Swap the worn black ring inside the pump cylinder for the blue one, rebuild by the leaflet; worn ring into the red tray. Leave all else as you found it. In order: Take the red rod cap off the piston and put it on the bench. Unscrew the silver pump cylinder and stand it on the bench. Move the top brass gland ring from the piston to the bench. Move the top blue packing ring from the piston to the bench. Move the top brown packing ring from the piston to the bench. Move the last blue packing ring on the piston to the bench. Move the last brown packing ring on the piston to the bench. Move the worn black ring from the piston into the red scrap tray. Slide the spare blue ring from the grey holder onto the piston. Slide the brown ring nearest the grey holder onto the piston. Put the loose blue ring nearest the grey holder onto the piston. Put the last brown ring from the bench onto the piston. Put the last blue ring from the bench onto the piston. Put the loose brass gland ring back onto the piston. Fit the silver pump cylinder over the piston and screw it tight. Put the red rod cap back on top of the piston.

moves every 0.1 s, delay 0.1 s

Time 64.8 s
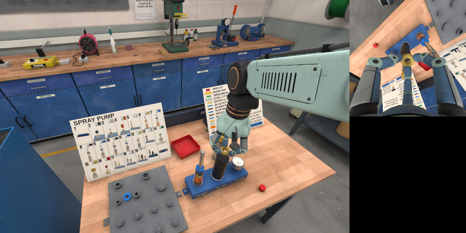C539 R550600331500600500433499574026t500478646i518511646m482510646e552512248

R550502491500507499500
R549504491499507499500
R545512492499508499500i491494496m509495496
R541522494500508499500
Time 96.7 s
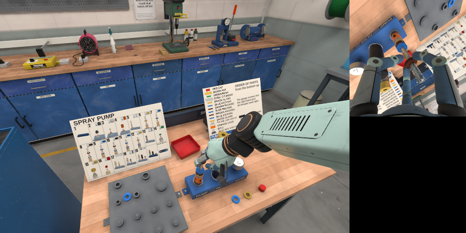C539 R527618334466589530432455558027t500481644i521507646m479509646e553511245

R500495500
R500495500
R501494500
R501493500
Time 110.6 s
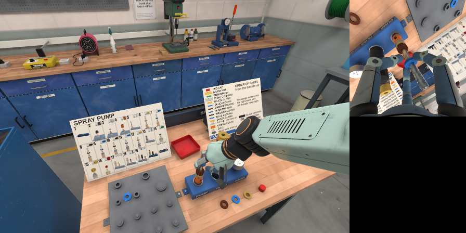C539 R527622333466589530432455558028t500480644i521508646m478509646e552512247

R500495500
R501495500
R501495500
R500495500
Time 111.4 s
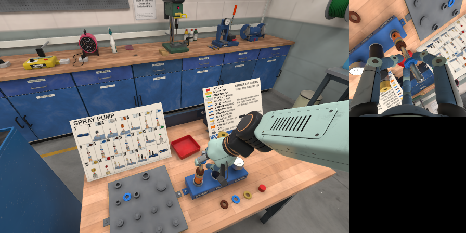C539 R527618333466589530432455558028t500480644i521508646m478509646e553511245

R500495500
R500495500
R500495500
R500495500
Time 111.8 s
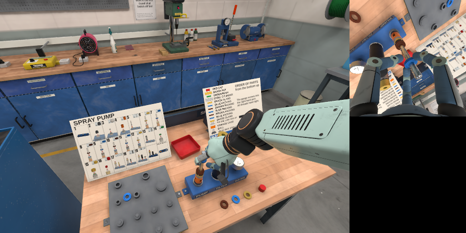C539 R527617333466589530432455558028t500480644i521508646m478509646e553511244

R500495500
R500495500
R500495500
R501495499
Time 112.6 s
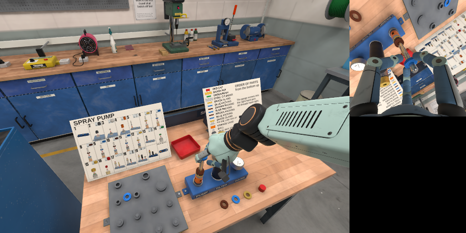C539 R527613333466589530432455558028t500480644i521508646m478509646e553511241

R500496500
R500495500
R500495500
R500495499
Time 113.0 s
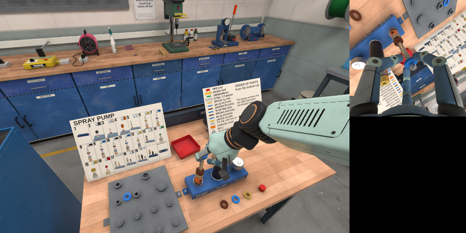C539 R527611333466589530432455558028t500480644i521508646m478509646e553511241

R500495499
R500495500
R500495500
R500495500
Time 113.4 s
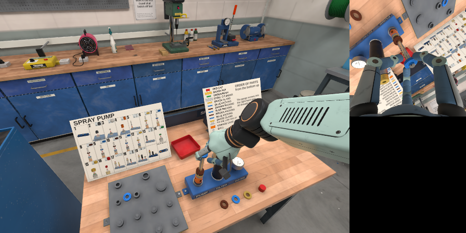C539 R527609333466589530432455558028t500480644i521508646m478509646e553510239

R500495500
R501495500
R501495500
R500495499
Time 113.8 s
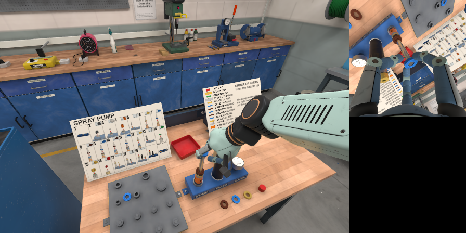C539 R527607333466589530432455558028t500480644i521508646m478509646e553510239

R500495499
R500495500
R500496500
R500497500
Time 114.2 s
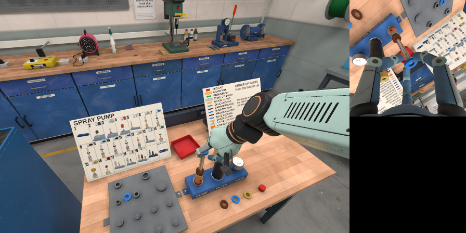C539 R527605333466589530432455558028t500480644i521508646m478509646e553510238

R500498500
hold
hold
R501495499
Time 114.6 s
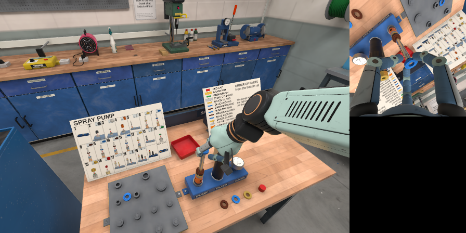C539 R527605333466589530432455558028t500480644i521508646m478509646e553510237

R502491495498501499500
R507494485495504498500
R511500474493508497500
R515504467491511495500
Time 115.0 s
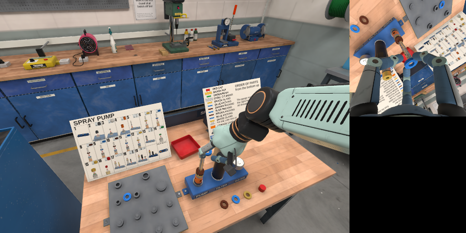C539 R530603327470592526435460565028t500480644i521508646m478509646e553509231

R516509463489512494500
R515519466489512494500
R513531472489512493500
R508541482490511494500
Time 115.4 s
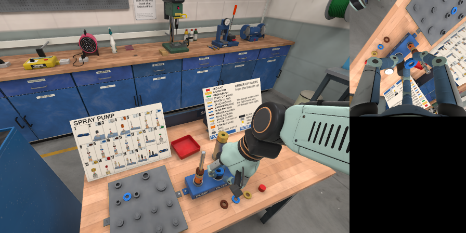C539 R538614311484598514447479582028t500480644i521508646m478509646e554509226

R503548492493509495500
R501552497494507495500
R500553499495507495500
R499552501496507496500
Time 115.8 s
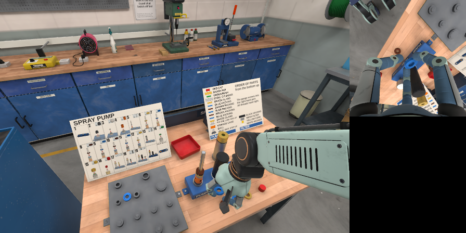C539 R538634309491599507455490589028t500480644i521508646m478509646e553511243

R499550501496506496500
R499551501496506496500
R499549501497506496500
R499539500498505497500
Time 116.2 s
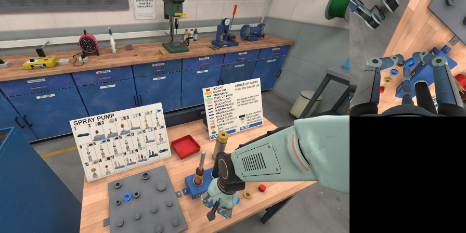C539 R538656309498600502463498593028t500480644i521508646m478509646e549519265

R499527500498504498500
R500518500
R501511500
R501505499
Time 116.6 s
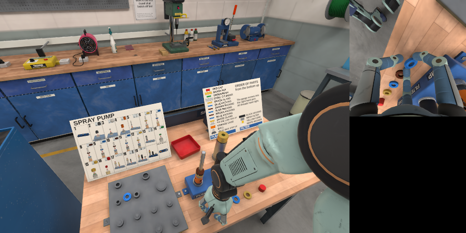C539 R538665309500600500467500594028t500480644i521508646m478509646e547524273

hold
hold
hold
Rt500499500i494500498m506500498
Rt500494501i499503499m501503499
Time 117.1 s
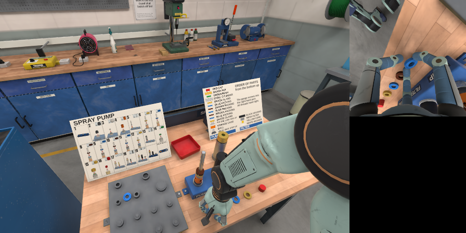C539 R538665309500600500466500594028t500480644i521508646m478509646e547524274

Rt500490502i505506500m496506500
Rt500489502i507507501m494506501
Ri507506501m494505501
Ri504503501m496502501
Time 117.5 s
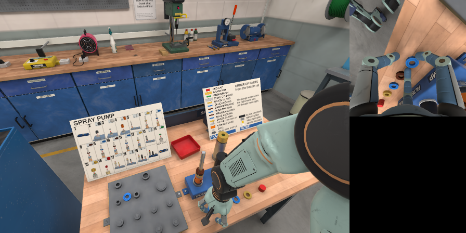C539 R538665309500600500466500594045t500469646i527515646m473515647e547524274

Rm499501500
hold
R500497500i499500500
R500490500
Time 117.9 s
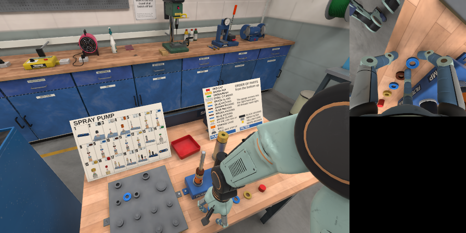C539 R538665309500600500466500594048t500468646i528516647m472516647e547523273

R500478501501498501500
R501466502502496502500
R502461502503492503500
R502464504505488505500
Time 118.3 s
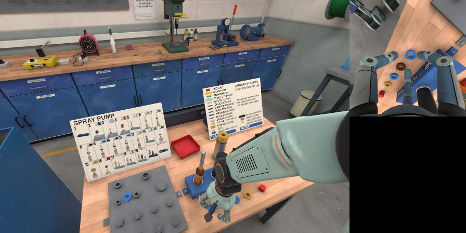C539 R539652310497600503460496592048t500468646i527516647m472516647e550517261

R502469505507486506500
R503472505508486506500
R503473505508486506500
R503473505508485506500
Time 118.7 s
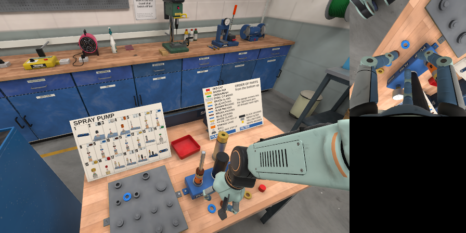C539 R539638313486598513443481580048t500468646i527516647m472516647e552512247

R501476508508486505500
R498478513510487505500
R491485520510489506500
R482494529509492507500
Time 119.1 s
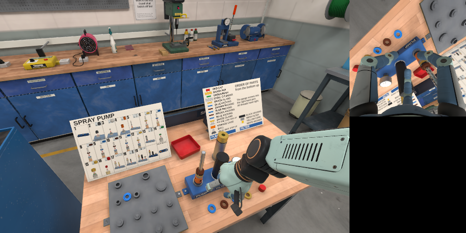C539 R536629321472593524431464562048t500468646i527516647m472516647e553511242

R478505534507495506500
R479514532505498505500
R484518523504500504500
R492517511
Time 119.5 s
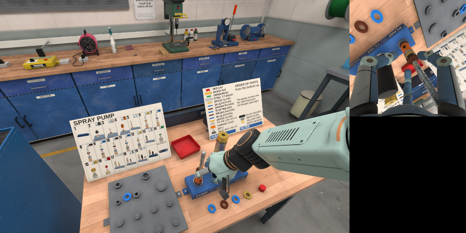C539 R529634332466590529432456558048t500468646i527516647m472516647e552514254

R497512504
R499506501
hold
hold
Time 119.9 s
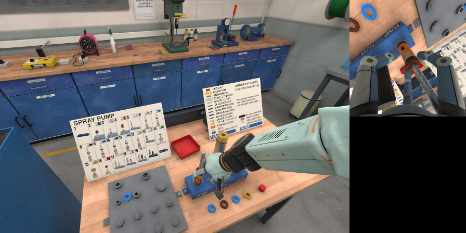C539 R528637333466589530432455558048t500468646i527516647m472516647e552515258

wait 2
R500499500
Rt500506500i496497500m504497500
R501499499t500510500
Rt500505500i496497500m504497500
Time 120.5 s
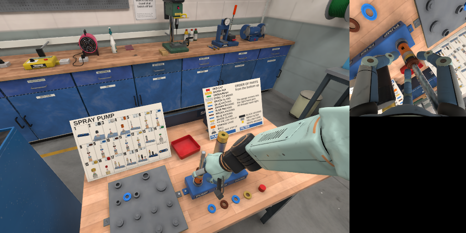C539 R528636333466589530432455558038t500475647i524514647m475514647e552515257

R500500500t500505500i496498500m504498500
Ri496498500m504498500
Rt500501499i498499499m501499499
Rt500503499i494497498m505497498
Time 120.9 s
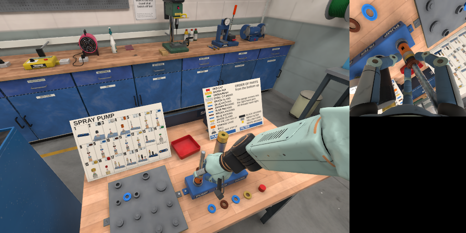C539 R528636333466589530432455558033t500477646i523513647m478512646e552515257

Rt500505498i492496497m507496497
Ri492496497
Rt500504499i492496497m508497497
hold
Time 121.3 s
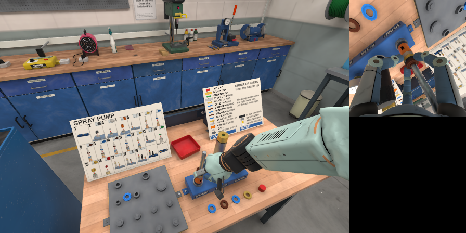C539 R528636333466589530432455558027t500483645i521511646m479510646e552515257

hold
hold
R499500501
hold
hold
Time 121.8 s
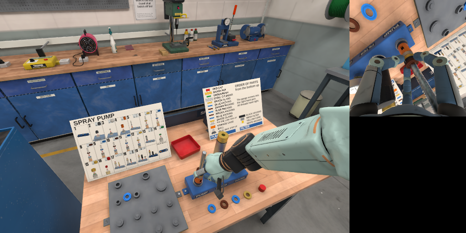C539 R528636333466589529432455558026t500483644i522510646m479510646e552515257

hold
R499500501
hold
hold
R500498500
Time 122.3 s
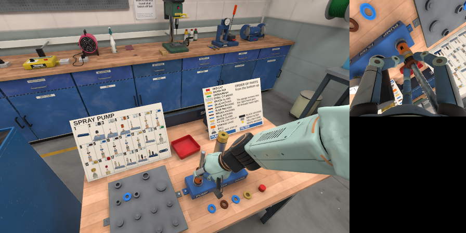C539 R528636333466589529432455558026t500483644i522510646m479510645e552515257

R500497500
R500497500
R500496500
R500496500
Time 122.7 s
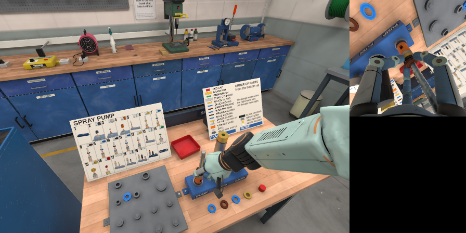C539 R527635333466589529432455558026t500483644i522509646m479509645e552515256

hold
Rt500495502i497503501m502502501
Rm502503502
Rt500495502i496504501m503503502
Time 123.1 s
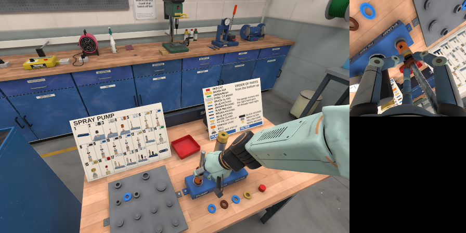C539 R527635333466589530432455558031t500479646i522511647m478511647e552515256

hold
Ri495502499m505501499
R500500500
Rt500501500i495499499m505498498
Ri494498498m506498498
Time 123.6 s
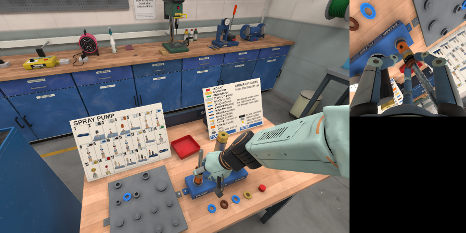C539 R528635333466589530432455558032t500478647i521513648m478513648e552515256

Rm507497498
Rt500501500i493498498m507498498
Rm508498497
Ri492498497m508498497
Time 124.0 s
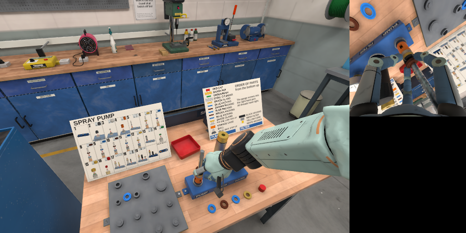C539 R528635333466589530432455558030t500479647i521511648m479511648e552515256

Ri491499497m509498497
hold
Ri490499497m510499497
Ri489499497
Rm511499497
R500499500i488499496m511499496
R500498500m512499496
R500496500i487500496
